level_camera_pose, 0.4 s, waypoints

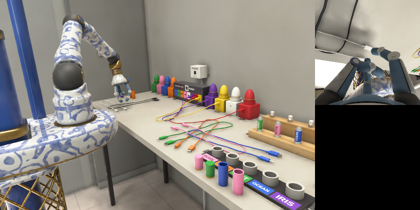R -224 302 1295, 16 96 -22, 49 -27 -83, 29, tips 0 28 103, 17 9 146, -17 10 146. Base. Camera 360, -2 26 97, 100 7 0
R444576574516596478549473417029t500500500i500500500m500500500 B500500500

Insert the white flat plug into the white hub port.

R444587573515597479551474418029i501501500m499501500
